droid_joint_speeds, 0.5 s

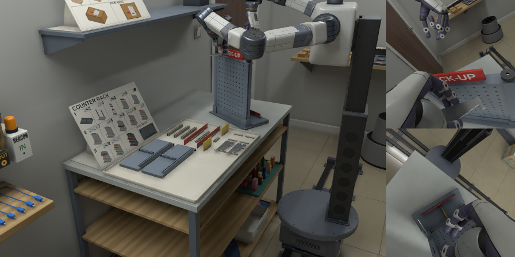R joints 108 28 -91 104 108 -88 -94, 494 -64 434, 60 -3 -80, -78 21 -59, 17, tips 15 31 125, 23 63 126, 6 63 125, -10 40 66, -22 39 60. L joints 81 45 -67 83 119 -89 -51, 534 183 395, -15 -4 -99, 5 100 -5, 22, tips 15 -25 124, 24 -59 126, 6 -64 125, -10 -43 56, -21 -40 53. Torso joints 829. Base. Camera -45 1941 791, 36 -84 -40, -92 -39 -2

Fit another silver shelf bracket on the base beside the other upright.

[0.21, -0.21, -0.03, 0.16, -0.26, -0.02, 0.32, 0.82, 0.000, 0.000, 0.000, 0.000, 0.000, 0.000, 0.000, 0.000, 0.000, 0.000, 0.000, 0.000, 0.000, 0.000, 0.000, 0.30, -0.25, -0.20, 0.00, -0.18, 0.18, 0.95, 0.93, 0.000, 0.000, 0.000, 0.000, 0.000, 0.000, 0.000, 0.000, 0.000, 0.000, 0.000, 0.000, 0.000, 0.000, 0.000, -0.004, 0.000, 0.000, 0.000]
